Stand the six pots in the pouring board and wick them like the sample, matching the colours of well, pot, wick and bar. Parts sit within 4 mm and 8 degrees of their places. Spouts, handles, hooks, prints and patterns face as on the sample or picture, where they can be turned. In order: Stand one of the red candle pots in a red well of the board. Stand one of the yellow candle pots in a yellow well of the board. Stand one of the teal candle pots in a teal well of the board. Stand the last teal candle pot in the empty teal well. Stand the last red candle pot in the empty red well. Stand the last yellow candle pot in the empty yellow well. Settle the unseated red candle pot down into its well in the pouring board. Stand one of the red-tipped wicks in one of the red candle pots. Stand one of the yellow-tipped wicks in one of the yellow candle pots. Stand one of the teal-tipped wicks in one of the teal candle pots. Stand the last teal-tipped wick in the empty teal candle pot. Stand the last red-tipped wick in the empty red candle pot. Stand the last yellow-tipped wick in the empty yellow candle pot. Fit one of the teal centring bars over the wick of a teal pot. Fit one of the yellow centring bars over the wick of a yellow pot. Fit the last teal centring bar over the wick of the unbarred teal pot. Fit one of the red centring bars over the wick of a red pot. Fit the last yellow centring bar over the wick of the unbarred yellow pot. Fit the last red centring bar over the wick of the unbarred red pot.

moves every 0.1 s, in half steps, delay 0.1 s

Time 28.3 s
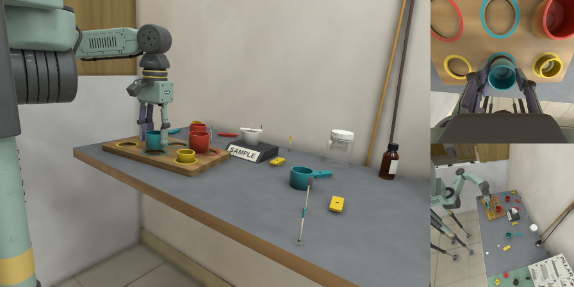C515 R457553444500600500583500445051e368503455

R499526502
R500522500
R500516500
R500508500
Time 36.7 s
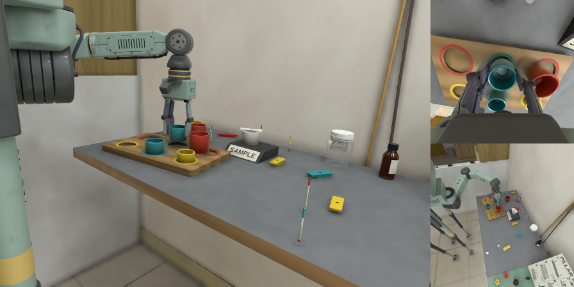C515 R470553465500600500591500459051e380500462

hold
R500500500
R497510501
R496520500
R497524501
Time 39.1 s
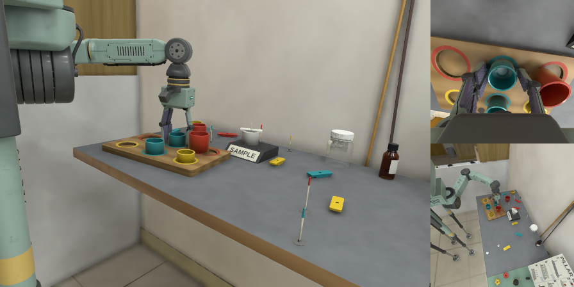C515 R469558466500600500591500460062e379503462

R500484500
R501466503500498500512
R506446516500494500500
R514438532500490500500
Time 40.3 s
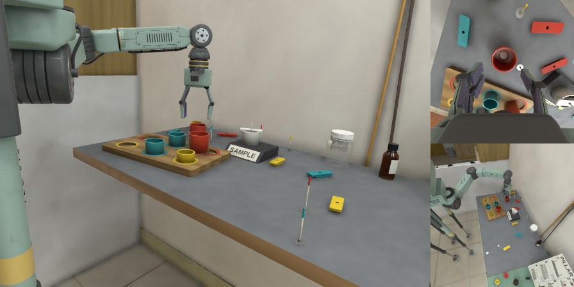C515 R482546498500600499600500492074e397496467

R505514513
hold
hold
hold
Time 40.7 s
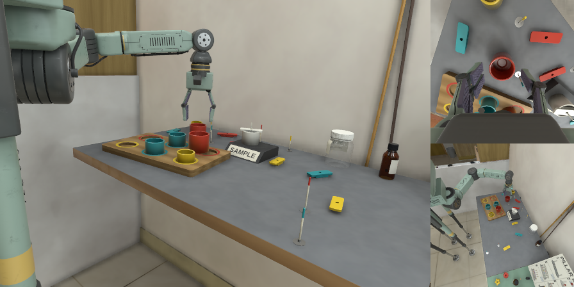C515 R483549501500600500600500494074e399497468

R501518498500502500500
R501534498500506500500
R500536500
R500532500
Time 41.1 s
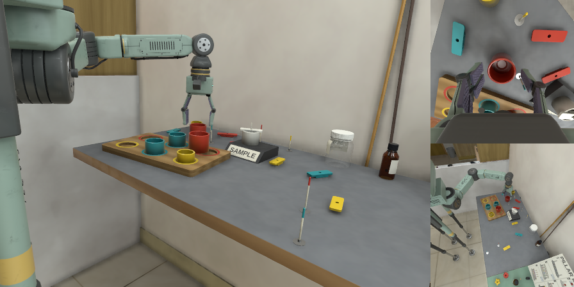C515 R483553501500600500600500491074e399499468

R500522500
R498514499500500500476
R498508499500496500500
R500502500500494500500
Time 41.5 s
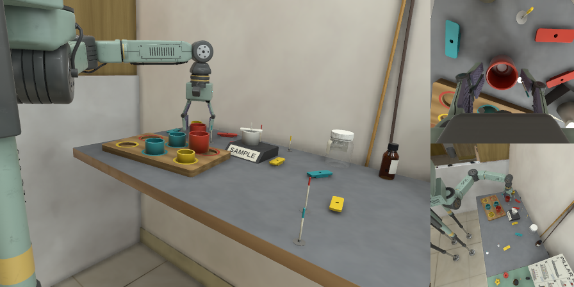C515 R483557501500600500600500491072e398502469

hold
hold
hold
hold
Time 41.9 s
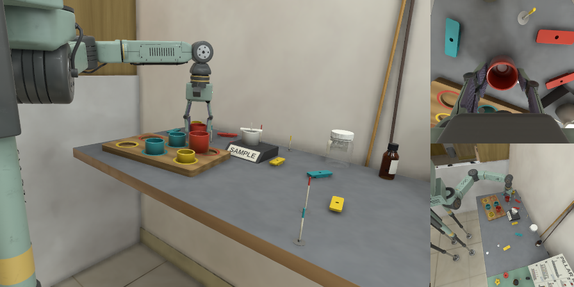C515 R483558501500600500600500494057e398502469

R500500500500500500492
hold
hold
R496484498
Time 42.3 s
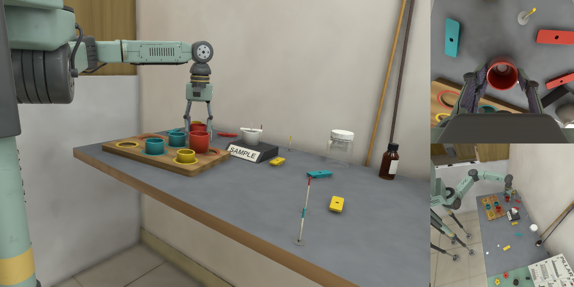C515 R483558501500600500600500494057e398502469

R489466495
R467458481
R444460467
R427470457
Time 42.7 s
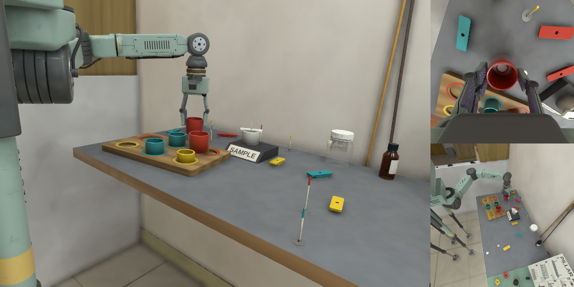C515 R478551498500600500600500494057e395499467

R415480450
R409490448
R413494449
R420500452
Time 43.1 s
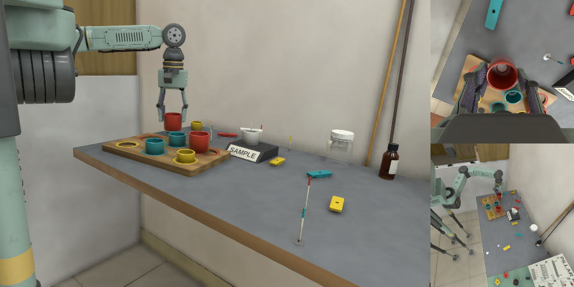C515 R460547487501600501600499494057e377497460

R434506461
R453512473
R472514484
R488510493
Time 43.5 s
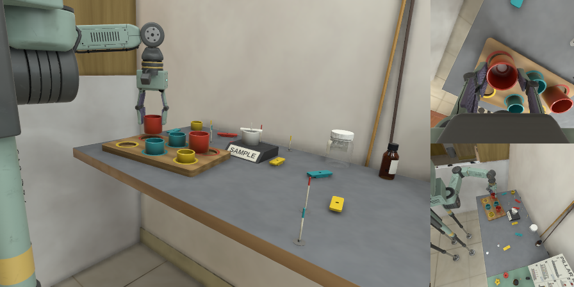C515 R447549479501600500600499494057e363498451

hold
hold
hold
R500510500
R499522502
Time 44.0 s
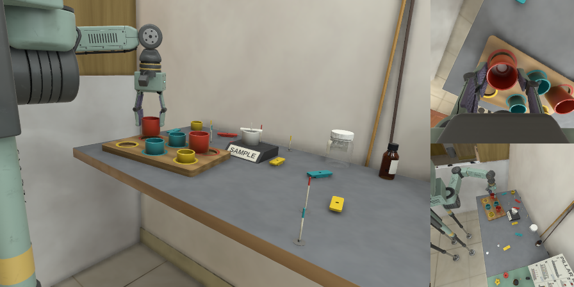C515 R446550479500600500600500494057e361499450

R499524502
R500520500
R500514500
R500508500
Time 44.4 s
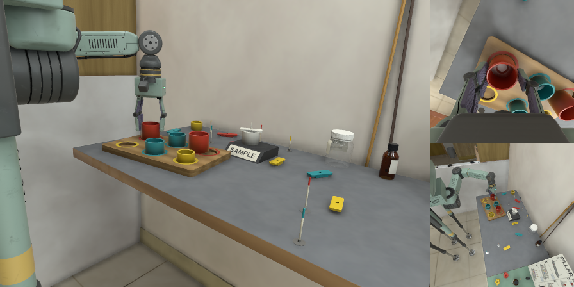C515 R446554479500600500600500494057e361501450

hold
hold
R500502500500500500511
hold
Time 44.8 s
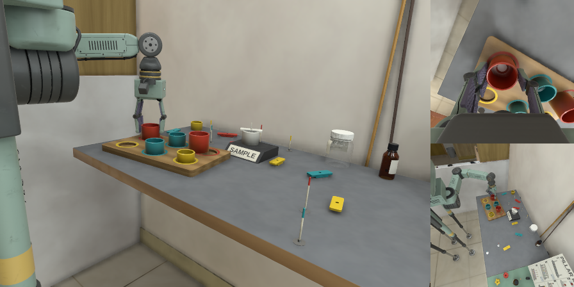C515 R446555479500600500600500494057e361502450

hold
hold
hold
hold
R500480500
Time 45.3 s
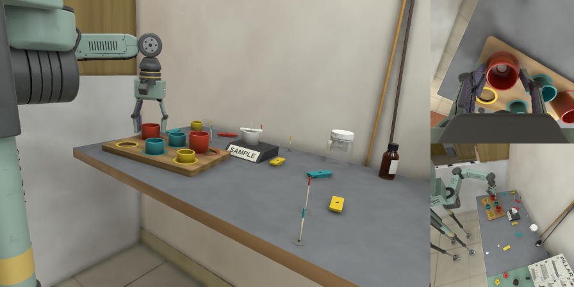C515 R446555479500600500600500494068e361502450

R503462503500500500493
R517456525500498500500
R532458551500494500500
R545470576499488502500
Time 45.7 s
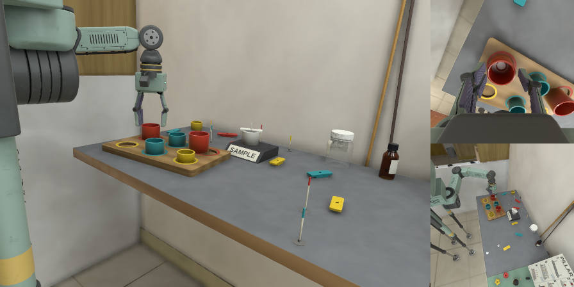C515 R448549481501600500600500494061e363498451

R553484588500484500500
R558494593502482501500
R556500592502482501500
R557502595502482501500
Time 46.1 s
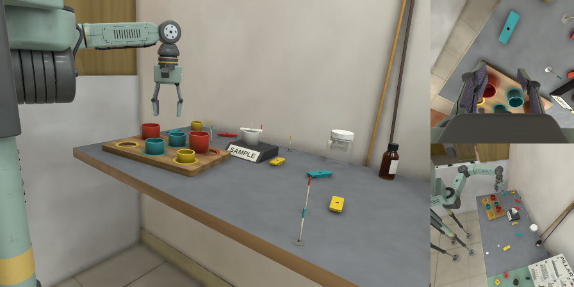C515 R458544499500600499600500505061e378495460

R557504595503482499500
R555508594503482499500
R554514591503482499500
R550526581503484499500
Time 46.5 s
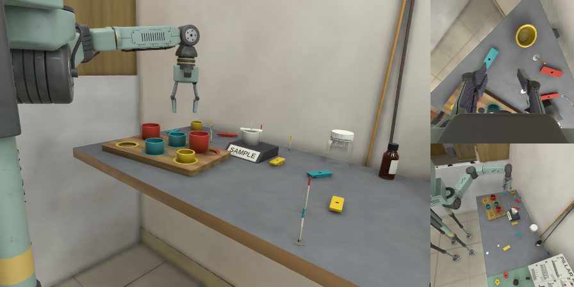C515 R471545520500600499598500519061e399495468

R542532568504488500500
R526536546504492502500
R512532523
R504520511
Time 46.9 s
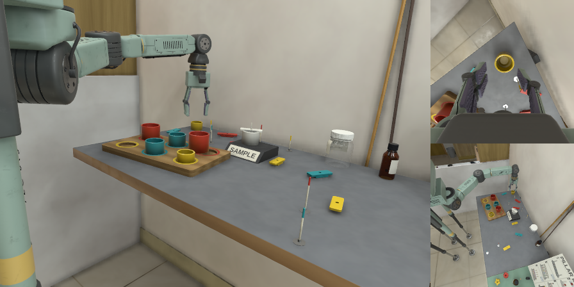C515 R479551534500600499596501528061e417498470

hold
hold
hold
R498514499501502498500
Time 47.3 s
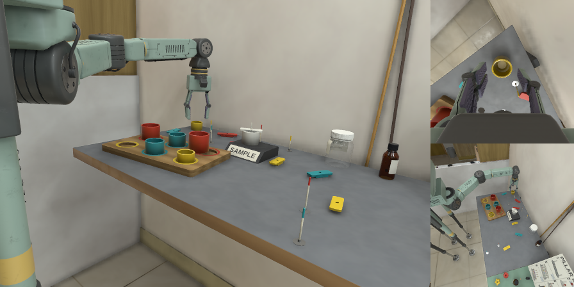C515 R480553536500600500596500528061e418500471

R498530499501504498500
R500534500500504500500
R502528501
R500520500
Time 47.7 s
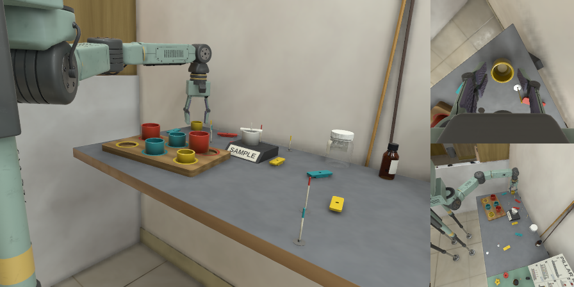C515 R480559536500600500597500526061e417502471

R500512500500500500477
R500504500500496500500
R500502500500494500500
hold
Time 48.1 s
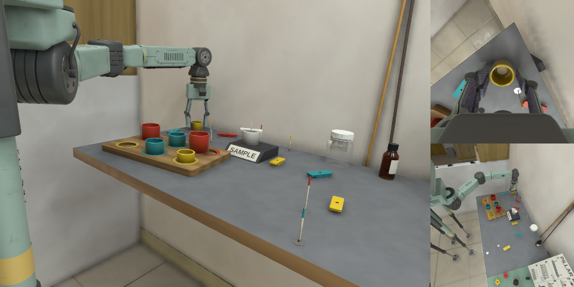C515 R480561536500600500596500527051e417504471

hold
hold
R499482497
R496462494500500500492
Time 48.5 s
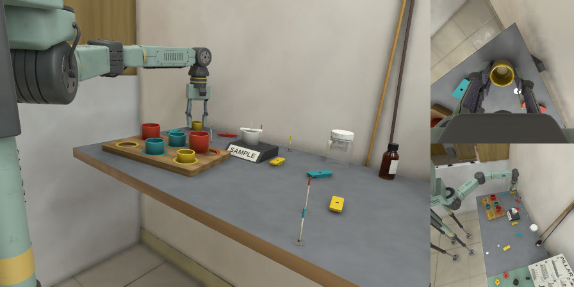C515 R479561536500600500596500528045e417504471

R487442479
R475436461
R463440440
R454452425e414484487
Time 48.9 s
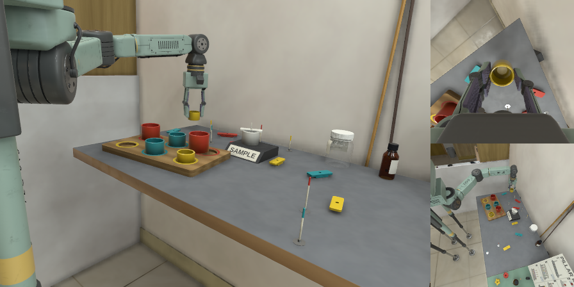C515 R476549529500600501596500528045e410498470

R449464417e410488481
R446474413
R445480411
R445484411
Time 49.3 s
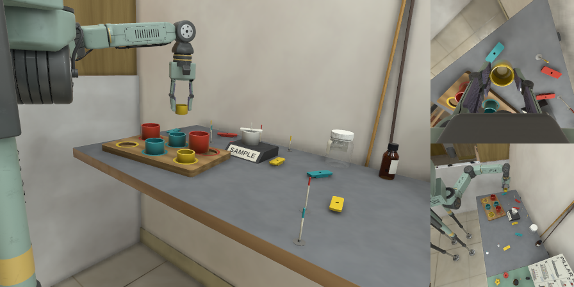C515 R465541511500600501596499528044e391494465

R443488410
R443492410
R444494408
R445496411
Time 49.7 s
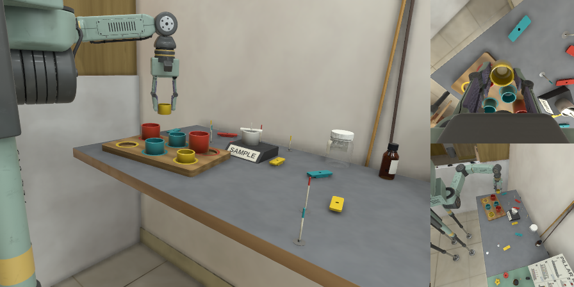C515 R453539491500600501596499528044e373492457

R445500411
R444504408
R445516411
R449530417
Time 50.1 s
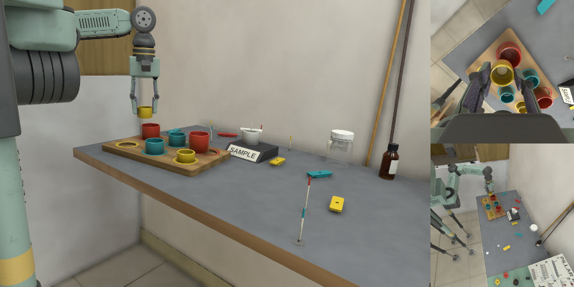C515 R441539472500600501596500528044e358493446

R461546435
R472556453
R486550477
R495536491
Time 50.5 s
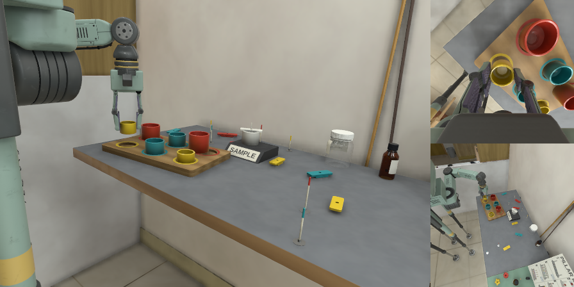C515 R434550459500600500596500528044e348499436

R499520497
hold
hold
hold
R500512500
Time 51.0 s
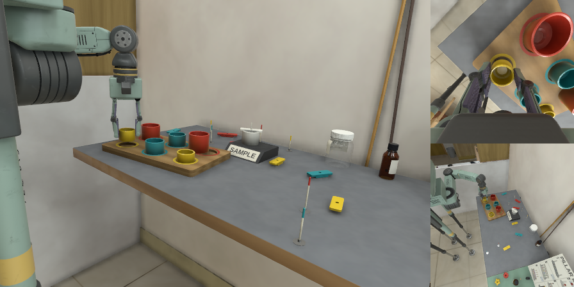C515 R434553458500600500596500528044e347501436

R500522500
R501524498
R500518500
R500512500
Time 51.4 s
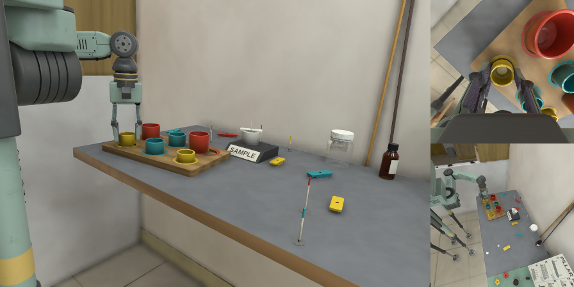C515 R434557458500600500596500528044e347503436

R500508500
hold
hold
R500502500500500500511
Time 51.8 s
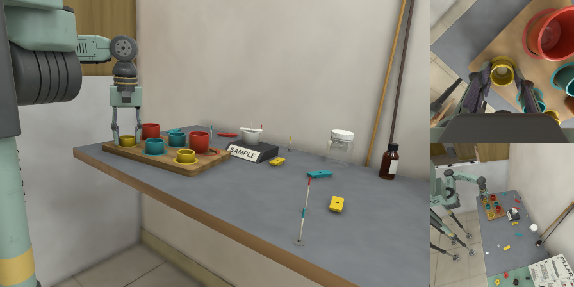C515 R434559458500600500596500528044e347504436

hold
hold
hold
hold
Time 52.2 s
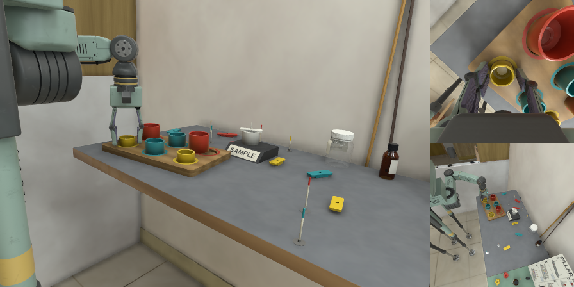C515 R434559458500600500596500528056e347504436

hold
R500480500
R504460500500500500518
R520442498
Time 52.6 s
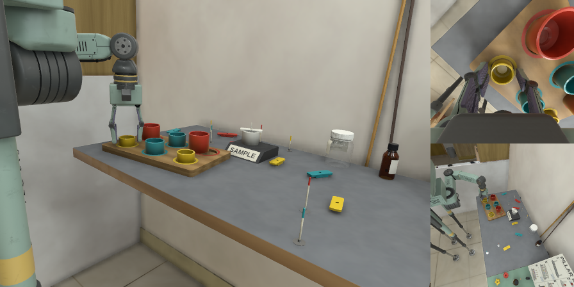C515 R434556458500600500596500528056e347503436

R544436495
R574446491
R595464487
R607478485
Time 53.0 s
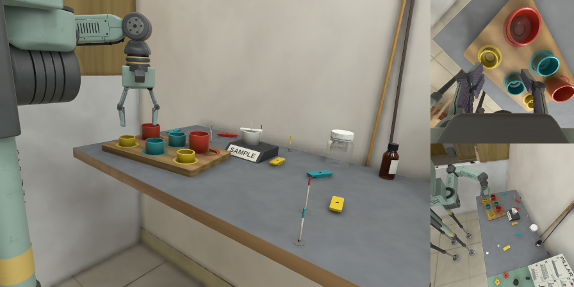C515 R446544457500600500596500528074e354495443

R606488487
R607494485
R605498484
R595502487
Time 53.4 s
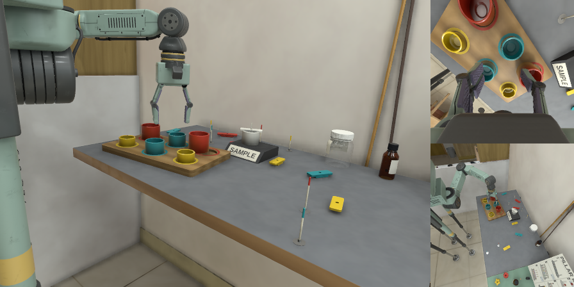C515 R469542454499600500596501528074e377488458

R581506489
R560510491
R535514495
R515510500
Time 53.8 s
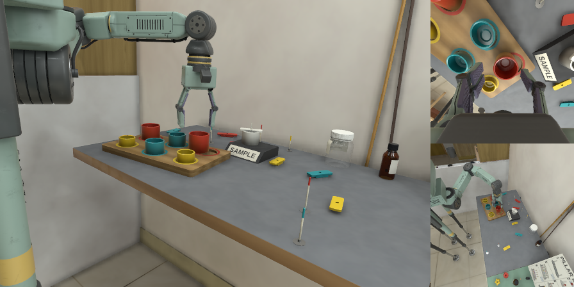C515 R485543452499600500596501528074e395486465

R504504502
hold
hold
R500516500500502500500
R500534500500506500500
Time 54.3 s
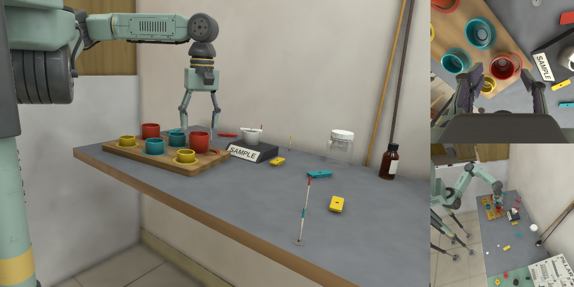C515 R486544452500600500596500528074e397486465

R500538500
R500530500
R500520500
R500514500500500500477
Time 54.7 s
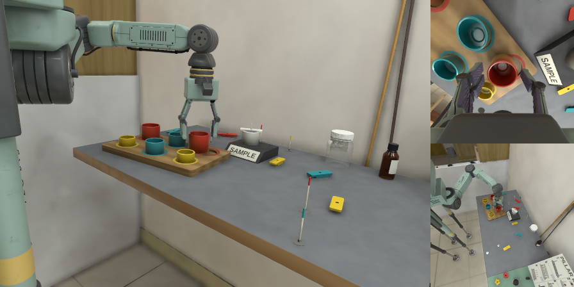C515 R486551452500600500597500526074e397490466

R500508500500496500500
R500502500500494500500
hold
hold
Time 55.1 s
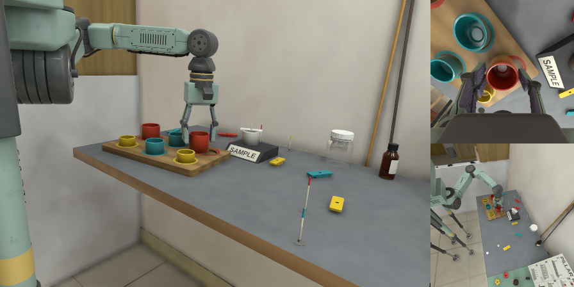C515 R486553452500600500596500528059e397491466

hold
R510484498
R519472497500500500492
R526480496
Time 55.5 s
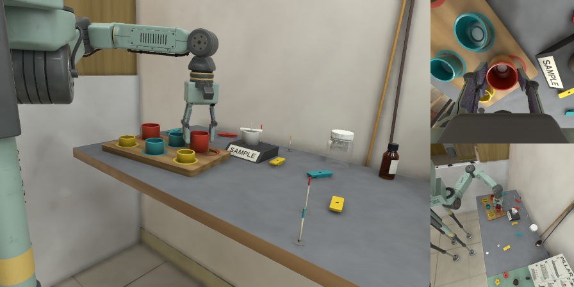C515 R487552452500600500596500528057e398490466

R528496495
R519502497
hold
R500498500501500498500
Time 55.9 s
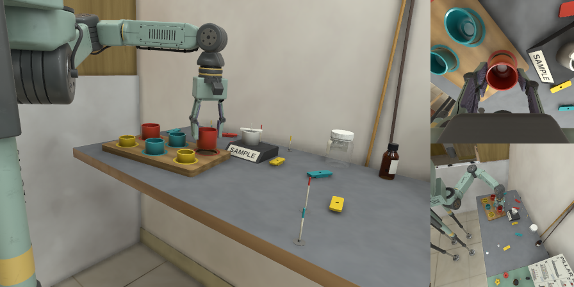C515 R492550451499600500596501528057e403489467

hold
R500502500
R500512500
R499520497
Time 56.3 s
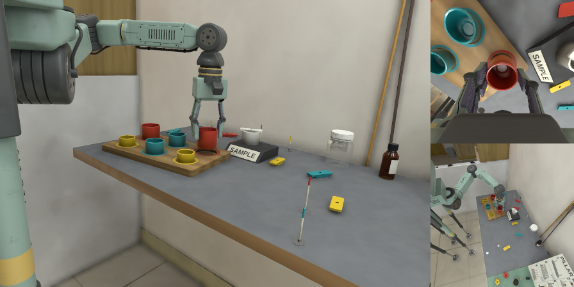C515 R492550451500600500596500528057e403489467

R499522497
R500518500
R500514500
R500510500
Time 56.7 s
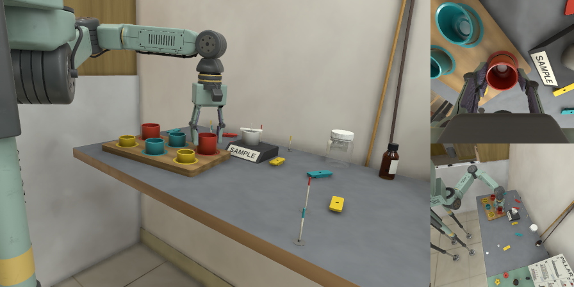C515 R492554451500600500596500528057e403491468

hold
hold
R500502500500500500511
hold
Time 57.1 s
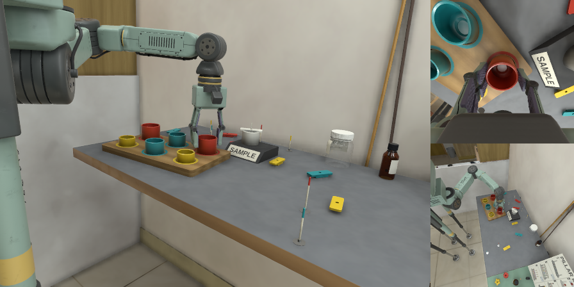C515 R492555451500600500596500528057e403491468

hold
hold
hold
hold
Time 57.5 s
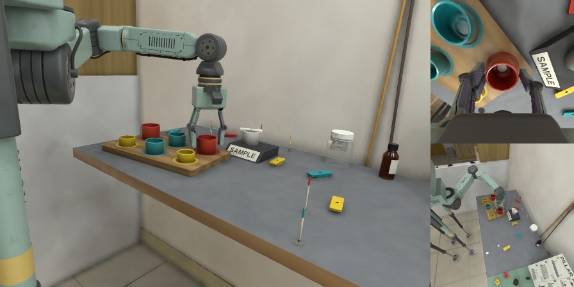C515 R492555451500600500596500528068e403491468

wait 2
R500480500
R503462497500500500460
R512450481500500500460
R526448461500500500460
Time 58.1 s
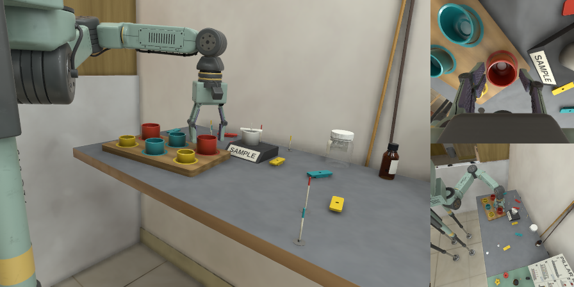C515 R492551451500600500596500528068e403489467

R542460438500500500460
R553476423500500500461
R559486414
R558492412
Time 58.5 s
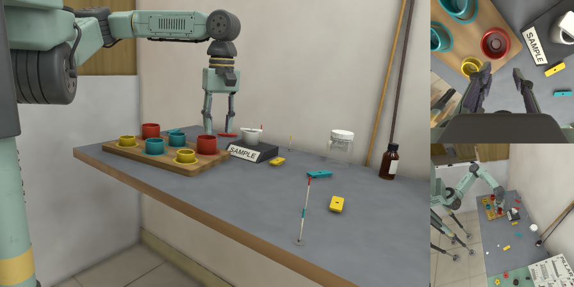C515 R500543439500600500596500528039e414483467

R557496414
R560496413
R559498414
R557500414e599520478
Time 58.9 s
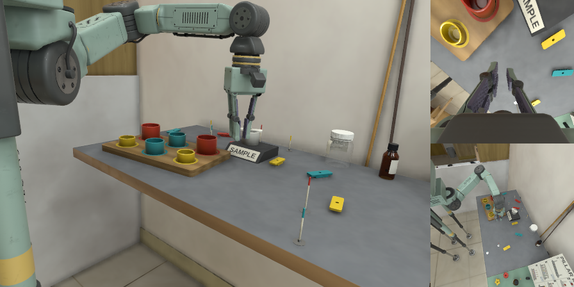C515 R514541420500600501596500528017e435479464

R557502414e598528475
R559502414e595512463
R558502412
R556504415
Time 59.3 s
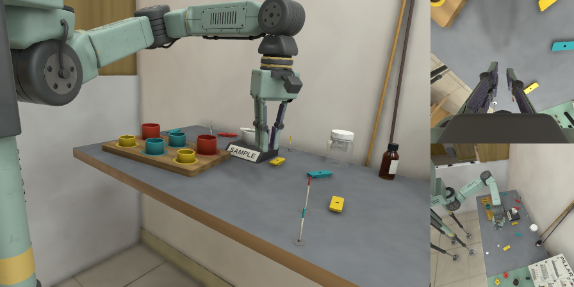C515 R527541401500600500596500528017e457482458

R551504422
R544506434
R531508453
R522510468
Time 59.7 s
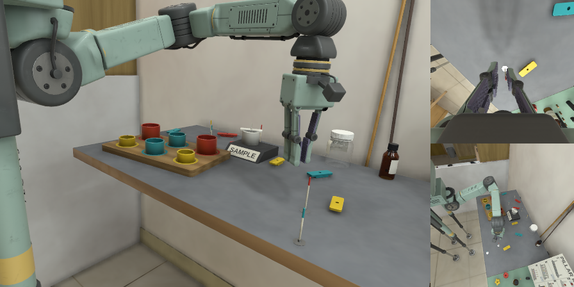C515 R538542384500600501596500528017e473482447

R510506487
R503502497
hold
hold
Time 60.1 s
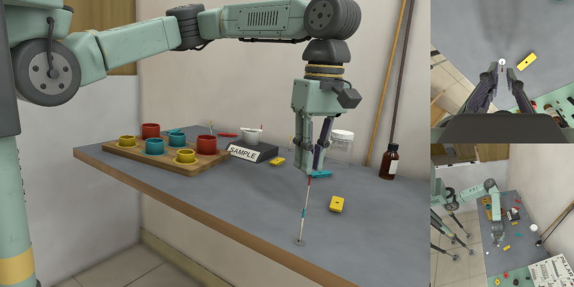C515 R541544380500600500596500528017e477482444

R500516500500502500500
R500530500500506500500
R500532500
R499526502
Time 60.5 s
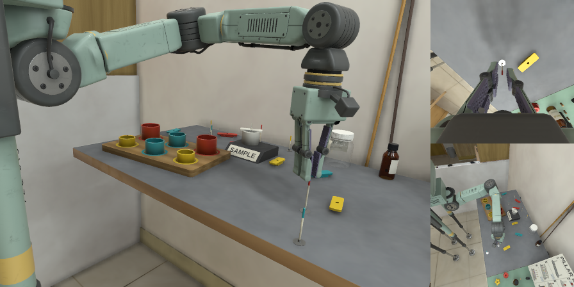C515 R541548380500600500597500526017e477484444

R499520502
R500512500500500500483
R500504500500496500500
R500502500500494500500
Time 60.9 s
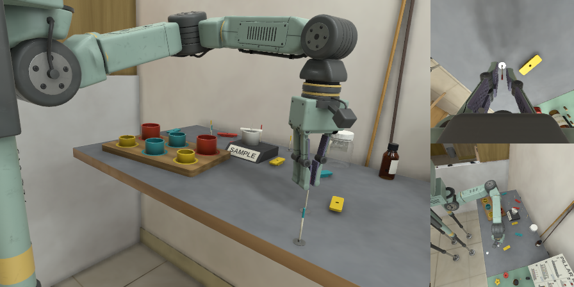C515 R541551380500600500597500526013e478486444

hold
hold
R499482502
R494462508
